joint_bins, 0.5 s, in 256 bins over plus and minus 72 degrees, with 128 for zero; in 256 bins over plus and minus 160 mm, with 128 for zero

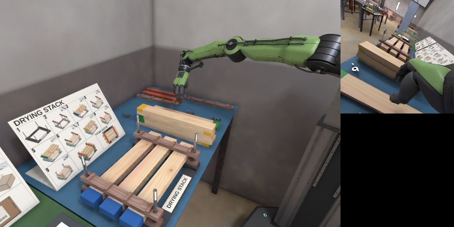R joints -55 83 23 84 72, 171 -709 137, 0 11 -99, 95 32 4, 41, tips 14 19 125, 24 75 126, 6 75 125, -10 40 66. Torso joints 715. Base. Camera 912 -25 609, -60 -63 -50, -73 68 3

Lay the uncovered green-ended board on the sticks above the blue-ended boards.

128 126 132 125 120 157 129 121 128 128 135 128 128 136 128 128 128 128 128 128 128 128
